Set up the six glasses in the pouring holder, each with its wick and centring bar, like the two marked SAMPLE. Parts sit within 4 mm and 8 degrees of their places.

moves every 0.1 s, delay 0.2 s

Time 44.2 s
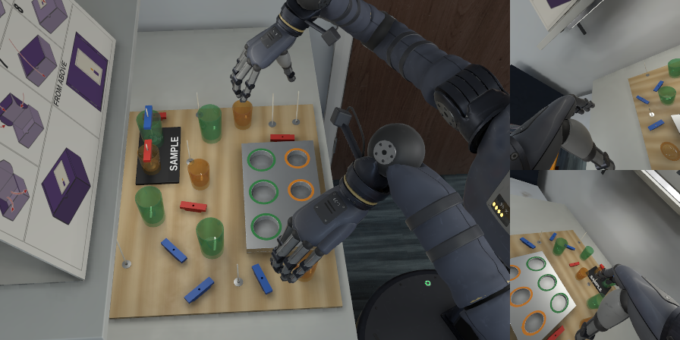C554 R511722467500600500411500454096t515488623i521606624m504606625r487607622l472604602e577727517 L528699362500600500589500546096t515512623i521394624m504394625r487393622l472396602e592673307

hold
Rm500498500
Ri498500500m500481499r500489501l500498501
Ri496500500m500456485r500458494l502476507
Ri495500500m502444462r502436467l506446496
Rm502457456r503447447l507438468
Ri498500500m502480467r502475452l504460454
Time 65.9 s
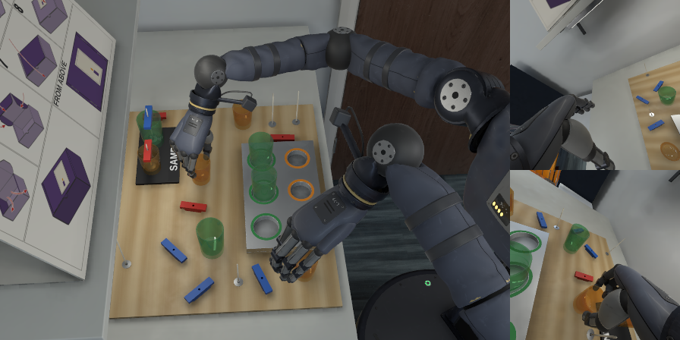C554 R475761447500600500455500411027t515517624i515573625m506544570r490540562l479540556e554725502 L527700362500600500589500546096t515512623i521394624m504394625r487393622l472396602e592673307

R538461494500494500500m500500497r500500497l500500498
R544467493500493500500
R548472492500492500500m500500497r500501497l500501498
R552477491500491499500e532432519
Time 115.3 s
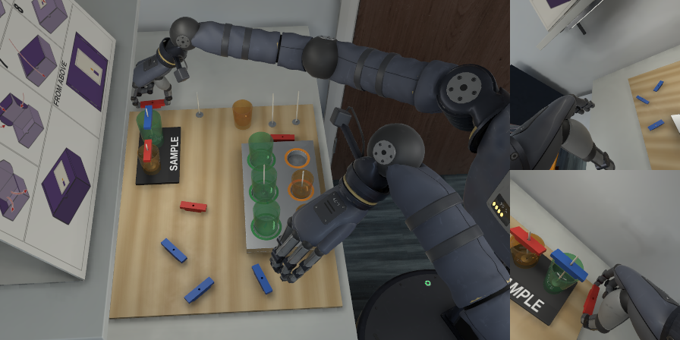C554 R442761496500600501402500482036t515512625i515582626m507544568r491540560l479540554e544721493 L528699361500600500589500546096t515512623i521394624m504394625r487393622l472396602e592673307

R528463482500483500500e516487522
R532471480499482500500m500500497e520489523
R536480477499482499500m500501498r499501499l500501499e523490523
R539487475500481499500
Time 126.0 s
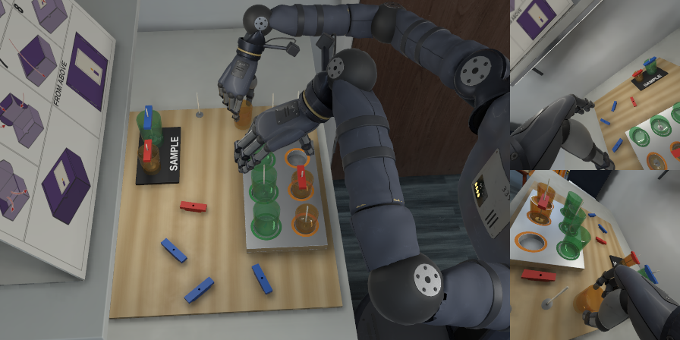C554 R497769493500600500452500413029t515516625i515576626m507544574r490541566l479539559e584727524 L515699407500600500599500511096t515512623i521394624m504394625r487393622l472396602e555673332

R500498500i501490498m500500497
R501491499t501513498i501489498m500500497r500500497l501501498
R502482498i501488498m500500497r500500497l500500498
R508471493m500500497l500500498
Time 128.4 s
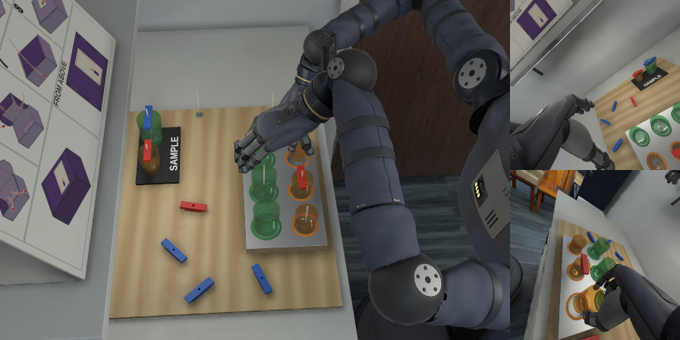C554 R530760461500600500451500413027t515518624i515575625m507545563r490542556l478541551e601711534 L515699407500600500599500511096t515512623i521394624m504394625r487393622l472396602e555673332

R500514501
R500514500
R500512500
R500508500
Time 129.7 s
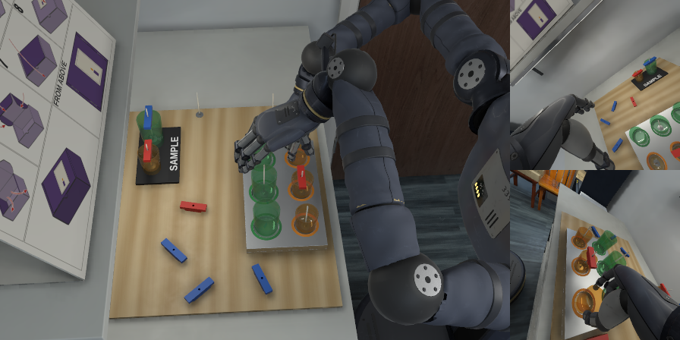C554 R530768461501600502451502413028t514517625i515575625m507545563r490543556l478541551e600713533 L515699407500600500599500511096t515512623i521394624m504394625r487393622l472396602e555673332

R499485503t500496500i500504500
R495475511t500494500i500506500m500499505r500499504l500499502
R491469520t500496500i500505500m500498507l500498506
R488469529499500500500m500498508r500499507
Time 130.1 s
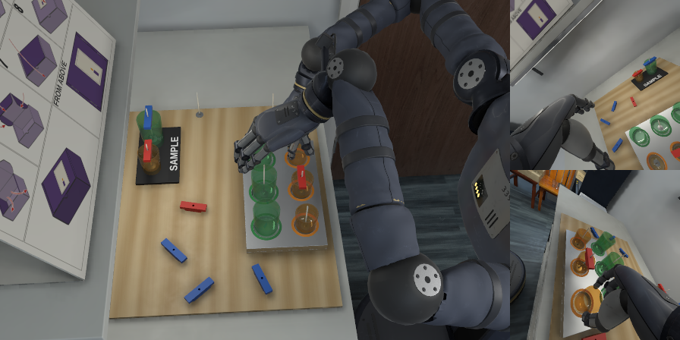C554 R530763462501600502452502413034t515513625i515579625m507545563r490541556l478541552e600711534 L515700407500600500599500511096t515512623i521394624m504394625r487393622l472396602e555673332

R485472535m500500506l500499503
R483475539m500501504r500500504l501500502
R482478539500500501500r500500502l501500502
R483481537r500500502
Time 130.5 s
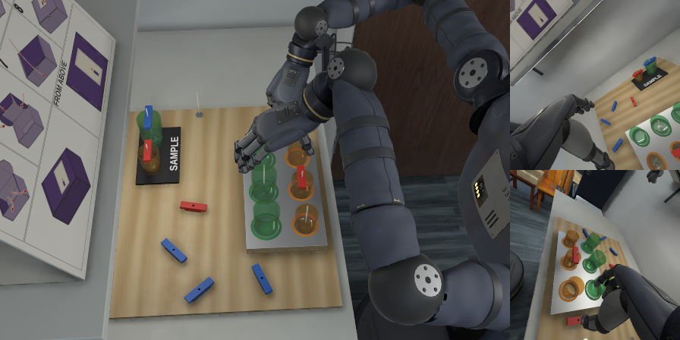C554 R524750476501600501451501413038t515510625i515583625m507543572r490540563l478539557e602707534 L515699407500600500599500511096t515512623i521394624m504394625r487393622l472396602e555673332

R486486532l500500502
R490493523500500500500m500500501l500500501
R494500514
R497502506
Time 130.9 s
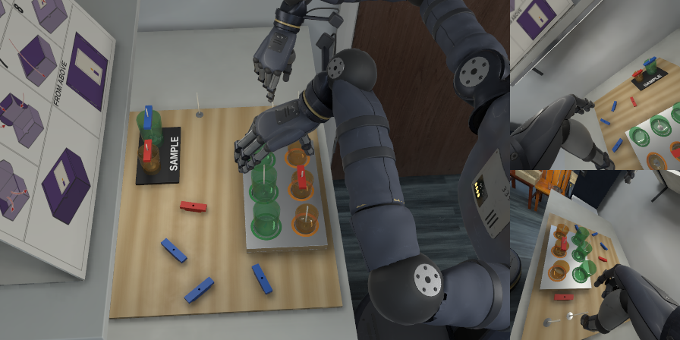C554 R517743491500600500451500413038t515510625i515583625m507544574r490540566l479539559e600709534 L515699407500600500599500511096t515512623i521394624m504394625r487393622l472396602e555673332

R499501501
R500500500
hold
Rt500504500i500496500
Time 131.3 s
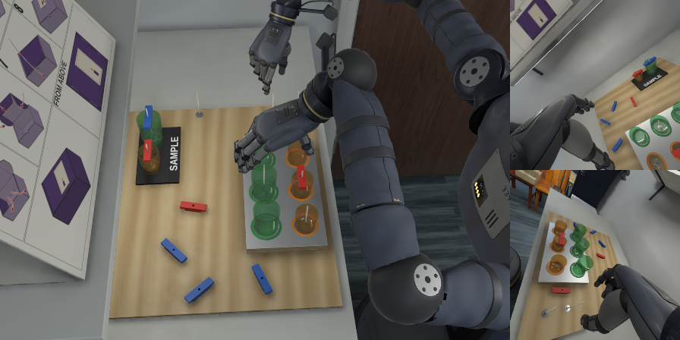C554 R516743493500600500451500413038t515510625i515583625m507544574r490540566l479539560e600709534 L515699406500600500599500511096t515512623i521394624m504394625r487393622l472396602e555673332

R500503500t500511500i500488500
R500508500t500511500
R500512499t500511500i500488500
R499515499t500510500i500488500
R499517500500499500500t500510500i500494500
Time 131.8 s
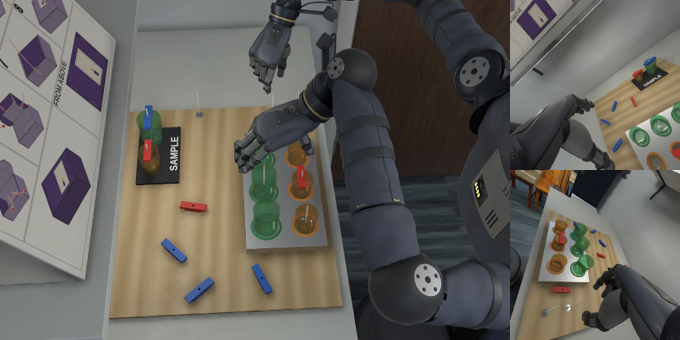C554 R516746493500600500451500413024t515520625i515573626m507544574r490540566l479539560e600709534 L515699407500600500599500511096t515512623i521394624m504394625r487393622l472396602e555673332

R499517500t500504500i500494500
R500515500t500504500
R500513499t500500499i500497499m500500499
R501510499t500503500i500499500m499500500
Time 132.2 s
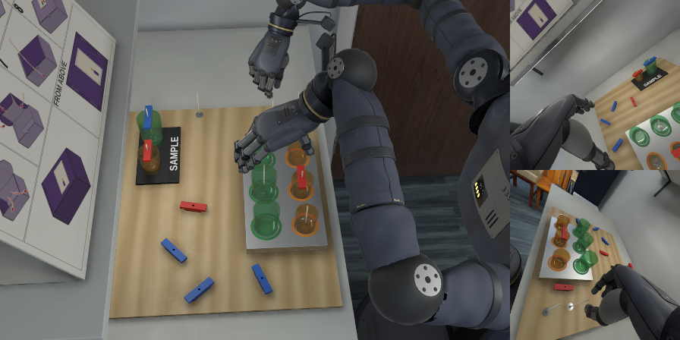C554 R515753493500600500452500412010t515529625i515564626m507544574r490540566l479539560e600710534 L515700407500600500599500511096t515512623i521394624m504394625r487393622l472396602e555673332

R500507500
hold
hold
hold
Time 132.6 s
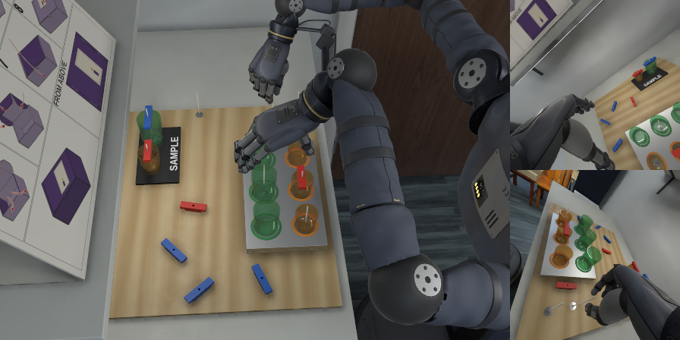C554 R515757493500600500452500412007t515531625i515562626m506544574r490540566l479539560e601710534 L515699407500600500599500511096t515512623i521394624m504394625r487393622l472396602e555673332

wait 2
Rt500506500i501494500
hold
Ri501493500
Rt500506500i501493500
Rt500505500i501494500
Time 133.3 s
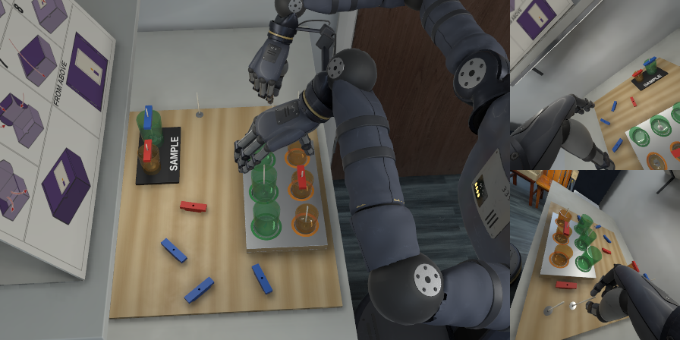C554 R515757493500600500452500412000t515536625i516557626m506544574r490540566l479539560e601710534 L515699407500600500599500511096t515512623i521394624m504394625r487393622l472396602e555673332

Rt499506499
Rt500502499i500497499m501500499
Rr500500499l500500499
hold
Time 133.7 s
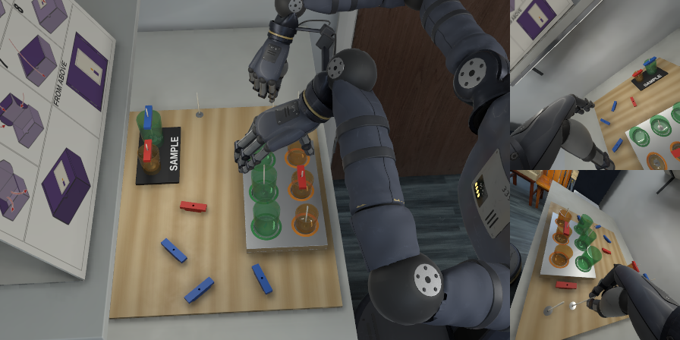C554 R515757493500600500452500412000t515539625i517553626m506544574r490540566l479539560e601710534 L515699406500600500599500511096t515512623i521394624m504394625r487393622l472396602e555673332

Rm500500499
hold
R501496499
R501490499
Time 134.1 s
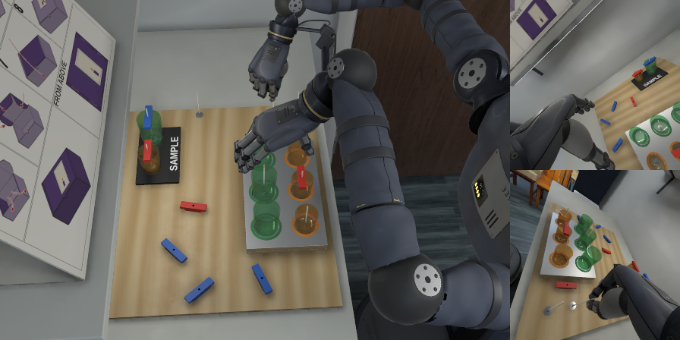C554 R515757493500600500452500412000t515537625i517551626m507544573r490540565l478539559e601710534 L515699407500600500599500511096t515512623i521394624m504394625r487393622l472396602e555673332

R500478499
R499465498
R498457490
R496454480e480508494
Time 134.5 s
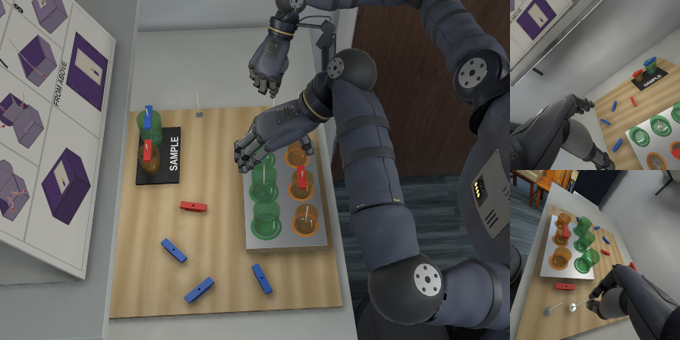C554 R516750493500600500452500412000t515537625i517551626m506544573r490540565l478539559e600710534 L515699407500600500599500511096t515512623i521394624m504394625r487393622l472396602e555673332

R493460468e471511490
R491471457
R490483450
R489491449
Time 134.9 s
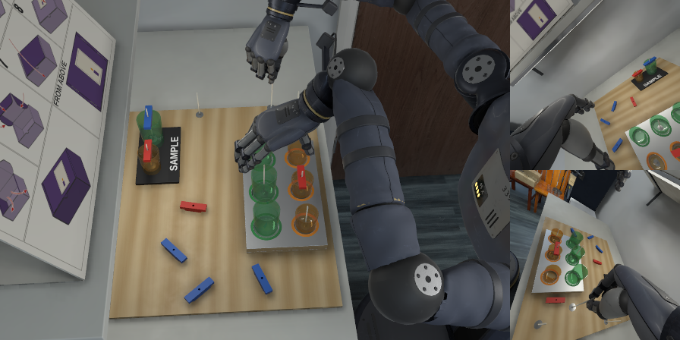C554 R513732483500600500452500412000t515537625i517551626m506544573r490540565l478539559e588715529 L515699407500600500599500511096t515512623i521394624m504394625r487393622l472396602e555673332

R491497458
R494503471499501500500
R498505484
hold
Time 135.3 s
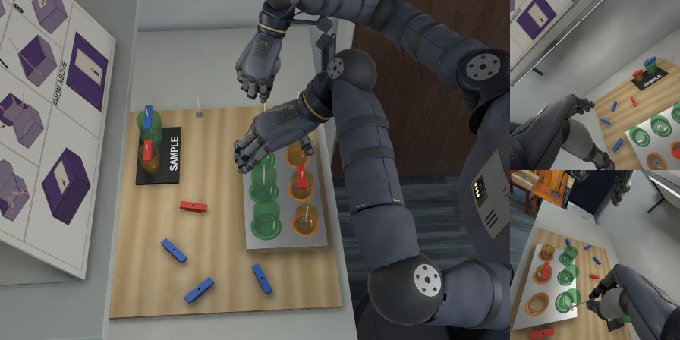C554 R509729463500600500452501412000t515537625i517551626m506544573r490540565l478539559e576719522 L515700406500600500599500511096t515512623i521394624m504394625r487393622l472396602e555673332

hold
hold
hold
R499507499
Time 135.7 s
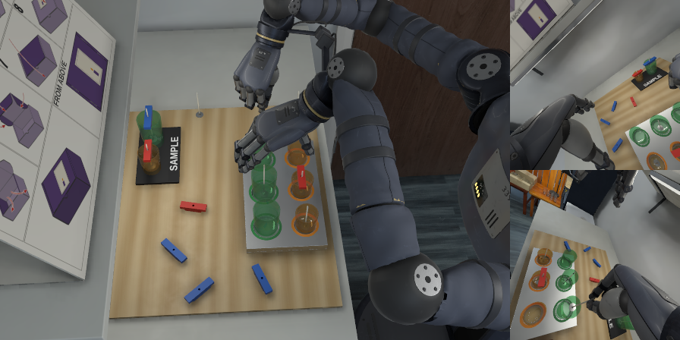C554 R509730461500600500451500413000t515537625i517551626m506544573r490540565l478539559e575720522 L515699407500600500599500511096t515512623i521394624m504394625r487393622l472396602e555673332

R498516498
R497525498
R498530498
R499532499500500499500
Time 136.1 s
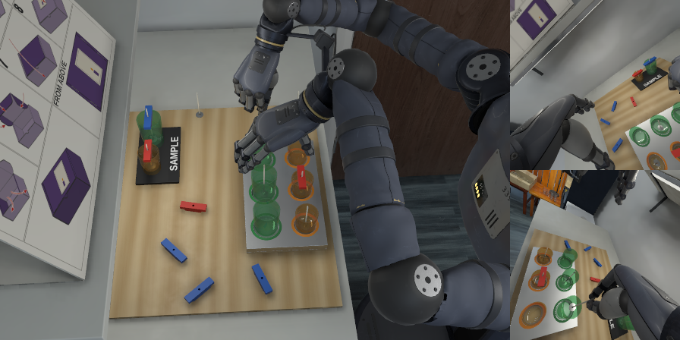C554 R508735460500600500451500413000t515537625i517551626m506544573r490540565l478539559e576722522 L515699406500600500599500511096t515512623i521394624m504394625r487393622l472396602e555673332

R500531500
R500525500
R500518500
R500512500
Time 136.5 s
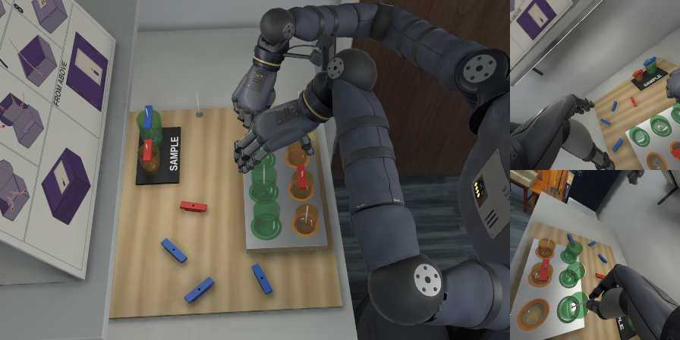C554 R508748460502600500451500413000t515537625i517551626m506544573r490540565l478539559e579725523 L515700406500600500599500511096t515512623i521394624m504394625r487393622l472396602e555673332

R500508499
hold
hold
R500500500
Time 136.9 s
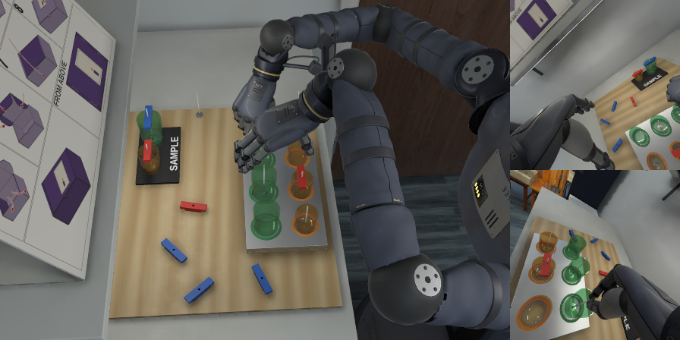C554 R508753460501600500451500413000t515537625i517551626m506544573r490540565l478539559e580726523 L515699406500600500599500511096t515512623i521394624m504394625r487393622l472396602e555673332

hold
Rt501503499
Rt500501500
Rt500499500i500501500
Rt500498500i500503501
Rt500497500i499505501
Rt500496500i499507501
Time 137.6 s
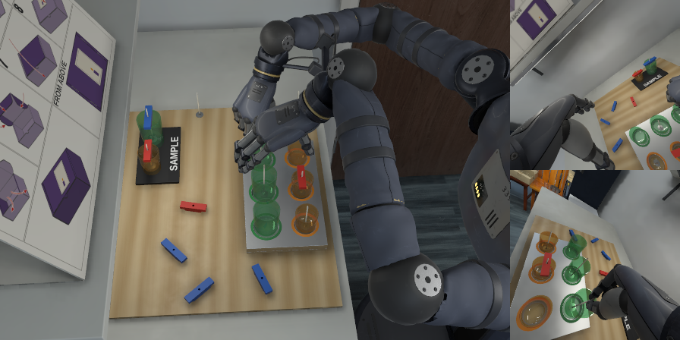C554 R508753460501600500451500413000t515535626i517550625m506544573r490540565l478539559e580726523 L515699406500600500599500511096t515512623i521394624m504394625r487393622l472396602e555673332

Rt500494499i498512500m500500501r500500501
Rt500497499i498513501l500500501
Rt500499499
Rt500501500i500502499m500500501
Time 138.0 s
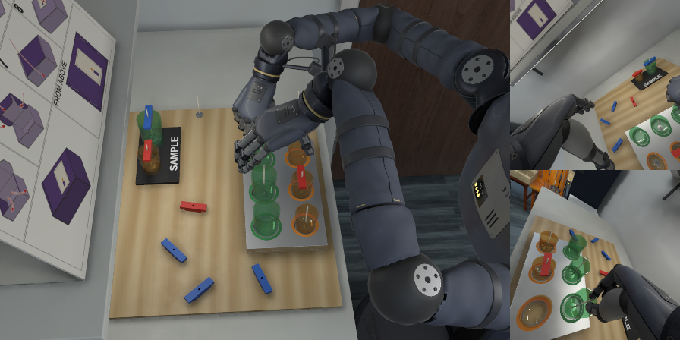C554 R508753460501600500451500413005t515530625i516558627m506544573r490540565l478539559e580726523 L515699407500600500599500511096t515512623i521394624m504394625r487393622l472396602e555673332

Rl501500500
hold
R500500501
R496497505
R490495510500501500500
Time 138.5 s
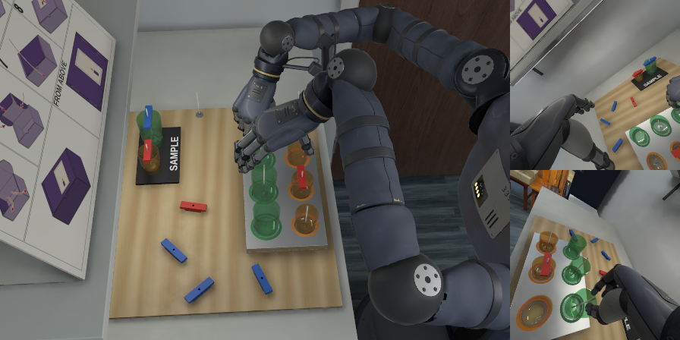C554 R508753460501600500451500413007t515531625i515562625m506544574r490540566l479539559e580726523 L515699407500600500599500511096t515512623i521394624m504394625r487393622l472396602e555673332

R482496519500502501500
R474498527500503501500
R469500533500504500500
R467502536500505500500
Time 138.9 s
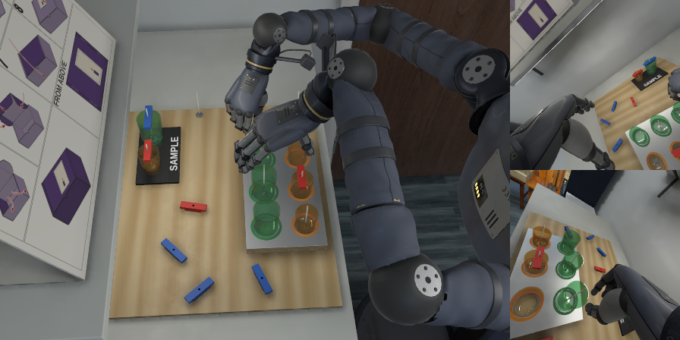C554 R500752468500600499449500414007t515531625i515562625m506544574r490540566l479539559e578726522 L515699406500600500599500511096t515512623i521394624m504394625r487393622l472396602e555673332

R466504536501505501500e484496491
R466504536501504501500
R466504536501504501500
R467506535501505500500
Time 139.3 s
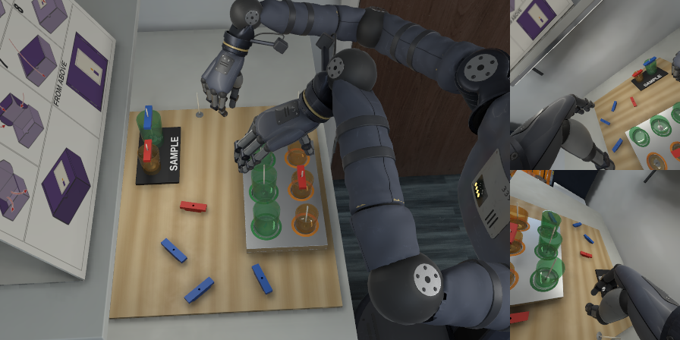C554 R485753483500600499443500418007t515531625i515562625m506544574r490540566l479539559e571725517 L515699407500600500599500511096t515512623i521394624m504394625r487393622l472396602e555673332

R469507533501505500500
R472507530501504501500
R480508521
R488508512501501501500
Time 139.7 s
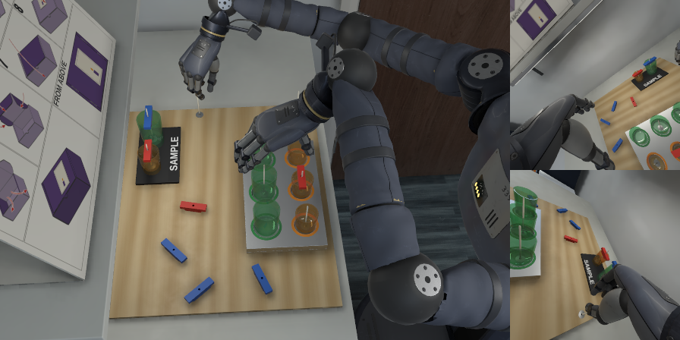C554 R472756498501600499438500421007t515531625i515562625m506544574r490540566l479539559e560722509 L515700407500600500599500511096t515512623i521394624m504394625r487393622l472396602e555673332

R495505506
hold
R500499500
hold
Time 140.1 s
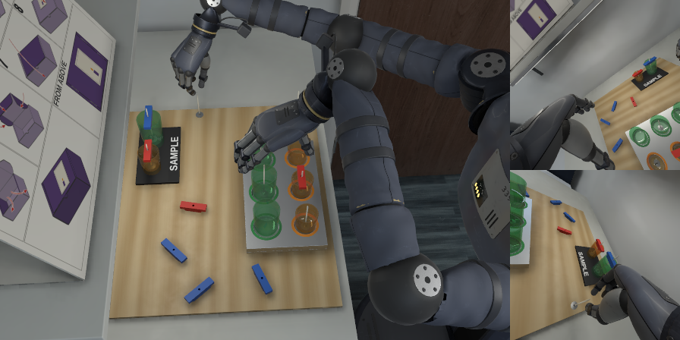C554 R469758501500600500437500422007t515531625i515562625m506544574r490540566l479539559e557720506 L515699407500600500599500511096t515512623i521394624m504394625r487393622l472396602e555673332

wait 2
R500507500
R499514500
R499515499
R499512499
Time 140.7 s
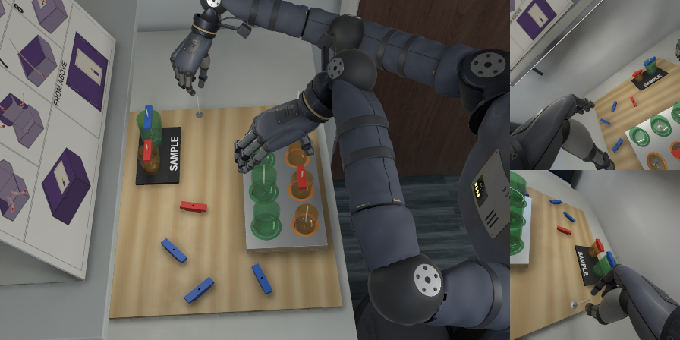C554 R469760501500600500437500422007t515531625i515562625m506544574r490540566l479539559e557722505 L515699406500600500599500511096t515512623i521394624m504394625r487393622l472396602e555673332

R500507499
hold
hold
hold
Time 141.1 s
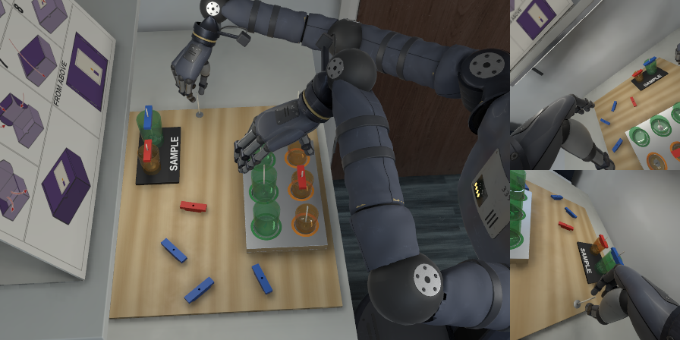C554 R468764501500600500437500422007t515531625i515562625m506544574r490540566l479539559e557723505 L515700407500600500599500511096t515512623i521394624m504394625r487393622l472396602e555673332

R500500500t500505500i500496500
Rt500506500i500495500
Rt500506500
Rt500506500i501495500
Rt500506500i501495500
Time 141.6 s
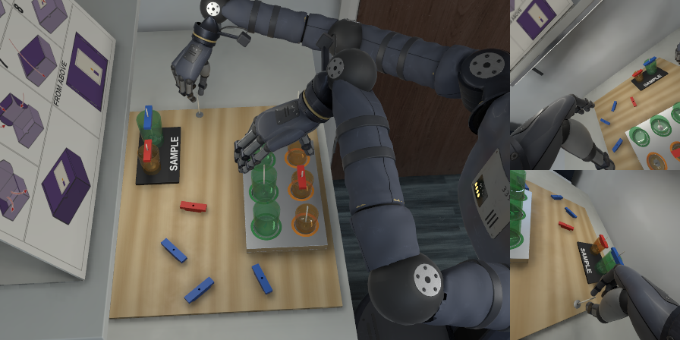C554 R468764501500600500437500422001t515535625i516558626m506544574r490540566l479539559e557723505 L515700407500600500599500511096t515512623i521394624m504394625r487393622l472396602e555673332

Rt500506500i501495500
Rt500503499i500498499
Rm500500499r500500499
Rl500500499
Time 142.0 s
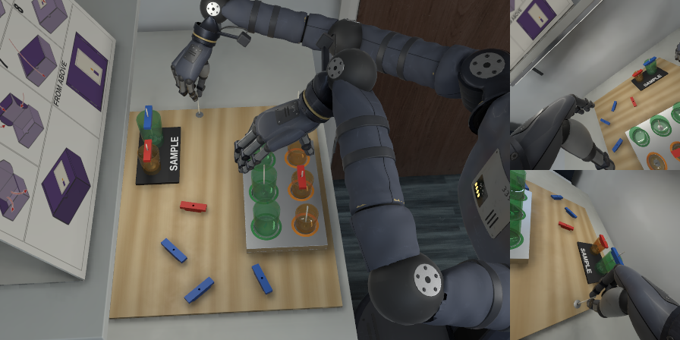C554 R468764501500600500437500422000t515540625i516555626m506544574r490540566l479539559e557723505 L515699407500600500599500511096t515512623i521394624m504394625r487393622l472396602e555673332

Rm500500498
hold
R500499500
R500493500
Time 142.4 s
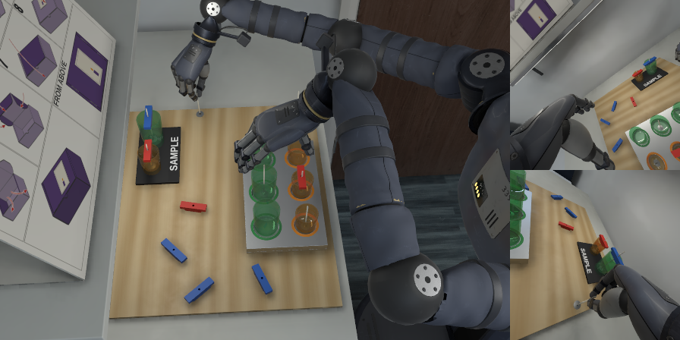C554 R468764501500600500437500422000t515540625i516555625m506544573r490540565l479539559e557723505 L515700407500600500599500511096t515512623i521394624m504394625r487393622l472396602e555673332

R501485499
R505472497
R511463494
R523463486e521497523
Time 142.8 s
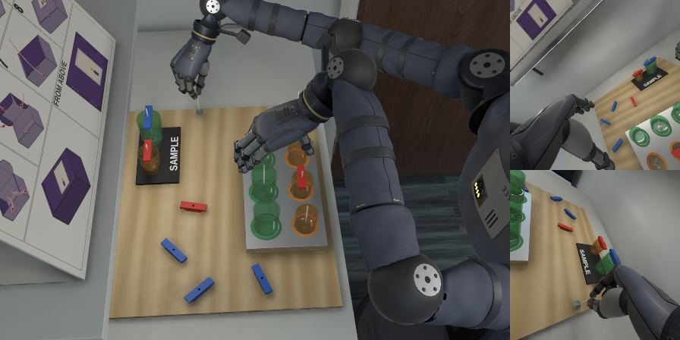C554 R469760501500600500437500422000t515540625i516555625m506544572r490540565l479539558e558721506 L515700407500600500599500511096t515512623i521394624m504394625r487393622l472396602e555673332

R535468478e531500530
R543475474499500499500
R545480472
R546486470
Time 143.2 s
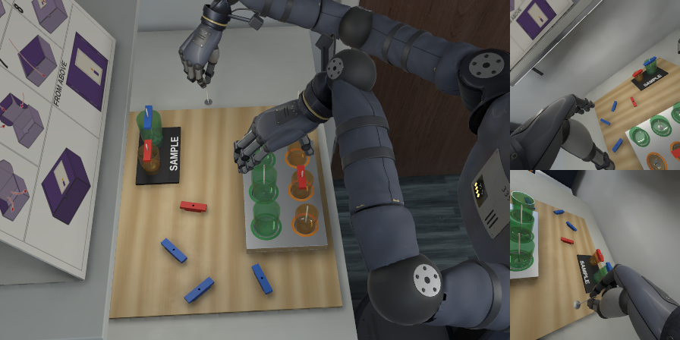C554 R480745494499600501437500422000t515540625i516555625m506544572r490540565l479539558e569721517 L515700407500600500599500511096t515512623i521394624m504394625r487393622l472396602e555673332

R547489469
R548491469
R548492470
R548495470
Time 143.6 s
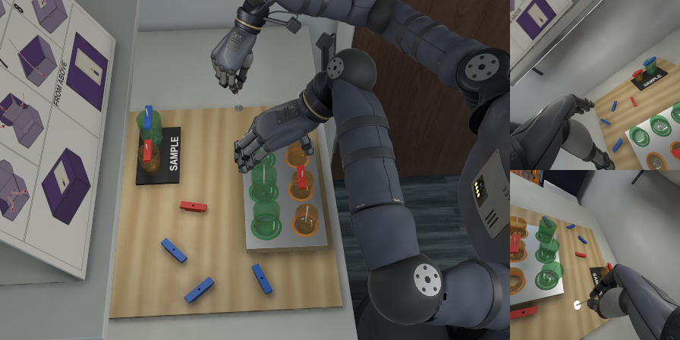C554 R500739481500600500437500422000t515540625i516555625m506544572r490540565l479539558e584718527 L515700406500600500599500511096t515512623i521394624m504394625r487393622l472396602e555673332

R547498470
R544503471
R540509474
R527514482
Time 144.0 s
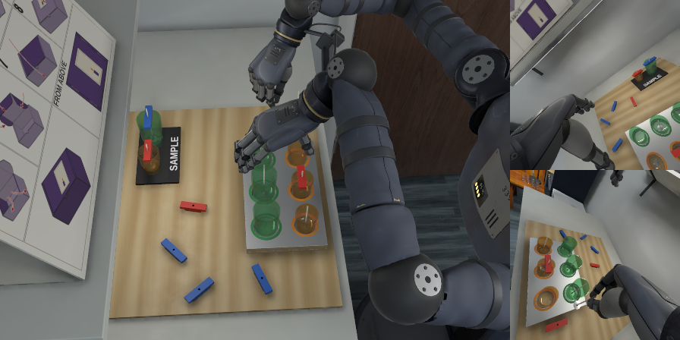C554 R520737468500600500437500422000t515540625i516555625m506544572r490540565l479539558e597711533 L515699407500600500599500511096t515512623i521394624m504394625r487393622l472396602e555673332

R513516491
R503510497
R500504500
hold
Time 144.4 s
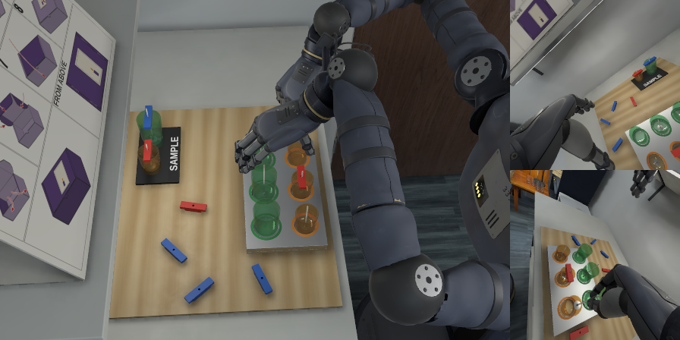C554 R530743462500600500437500422000t515540625i516555625m506544572r490540565l479539558e602707534 L515699406500600500599500511096t515512623i521394624m504394625r487393622l472396602e555673332

hold
R501507500499500502500
R501517501498500503500
R501526501498500503500
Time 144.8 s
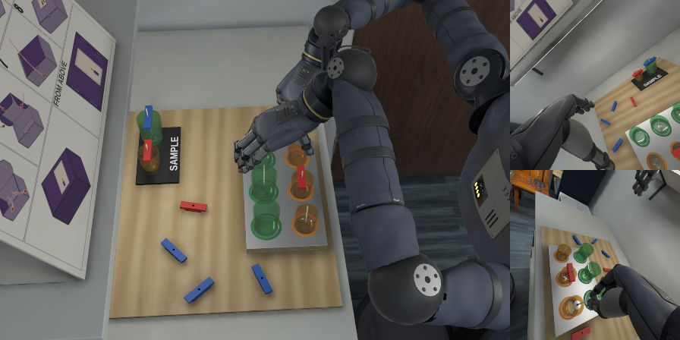C554 R530744462500600499437499422000t515540625i516555625m506544572r490540565l479539558e603705535 L515699406500600500599500511096t515512623i521394624m504394625r487393622l472396602e555673332

R501531501498500502500
R500528500
R500521500
R500514499
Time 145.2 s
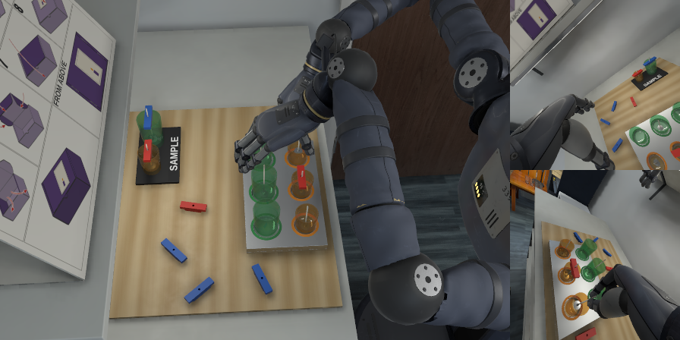C554 R531755462497600497437495422000t515540625i516555625m506544572r490540565l479539558e606703535 L515699407500600500599500511096t515512623i521394624m504394625r487393622l472396602e555673332

R500509500
hold
R500501500
hold
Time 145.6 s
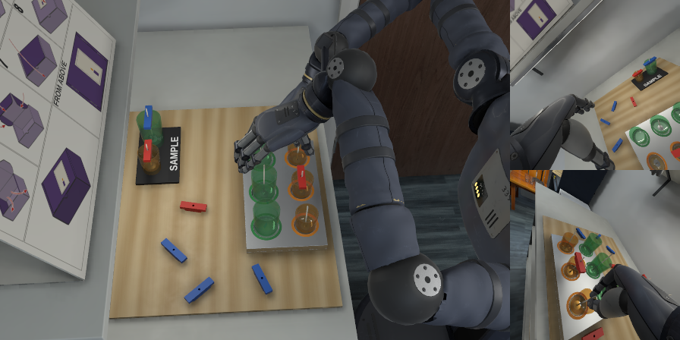C554 R531761462497600496437495422000t515540624i516555625m506544572r490540565l479539558e606704535 L515699406500600500599500511096t515512623i521394624m504394625r487393622l472396602e555673332

hold
Rt500501500i500499500 L505500492e504494491
Rt500501500i500499500 L510500484500501500500e509487479
Rt500498500i500502500 L517499472e515482467
Rt500497500i500503500 L523499463500502500500e516488459
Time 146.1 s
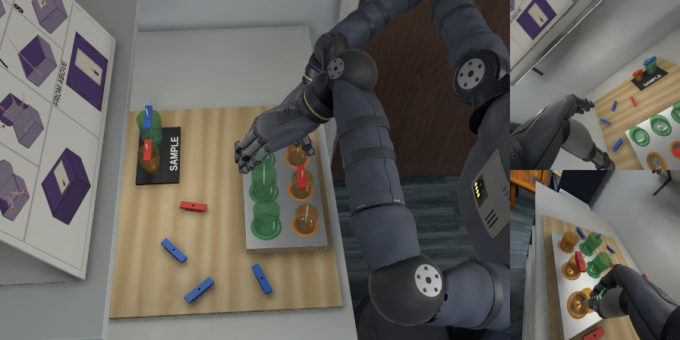C554 R530761462496600496437495422000t515540625i516555626m506544572r490540565l479539558e606704535 L516700405500600500599500511096t515512623i521394624m504394625r487393622l472396602e557670328

R501500499t500496500i499504500 L526499457500502500500e516498454
R500498499t500492500i499506500 L527500455500502500500e517503454
R500490501t500494500m500500501r500500501l500500501 L528500455500502499500
R500481504 L528499456500502499500
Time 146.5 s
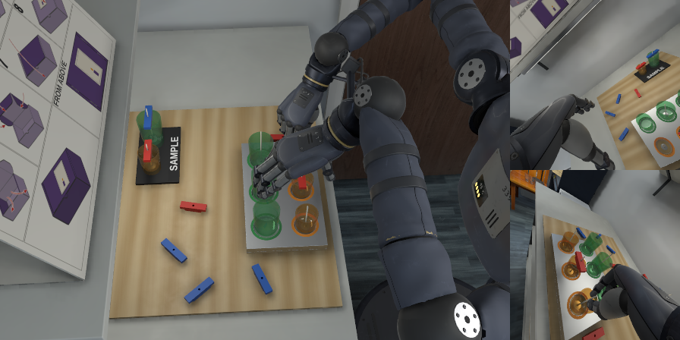C554 R531761462496600496437495422000t514537625i516558626m506544572r490540565l479539558e606704535 L526699388499600500600501508096t515512623i521394624m504394625r487393622l472396602e564668309

R501472513m500500502 L528499455500502499500
R501468525501500499500 L528500455499502499500
R501476539t501500500e522475500 L527500458499502500500
R501488549501500498500 L524500462500502500500
